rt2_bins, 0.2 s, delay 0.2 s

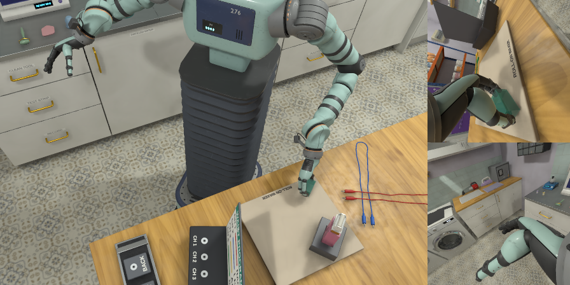R 403 -388 1259, 81 10 -58, -8 -96 -28, 81, tips 13 -10 103, 18 89 104, 3 90 105. L 253 411 894, 5 37 -93, -99 15 0, 52, tips 13 -7 105, 18 -72 106, 4 -71 106. Base. Camera 986 329 2040, -55 -21 -81, -38 92 2

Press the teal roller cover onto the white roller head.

0 128 128 128 128 128 128 0 128 128 128 128 128 128 128 128 128 128 128 132 128 128 128 149 129 122 126 127 133 127 128 131 128 128 128 128
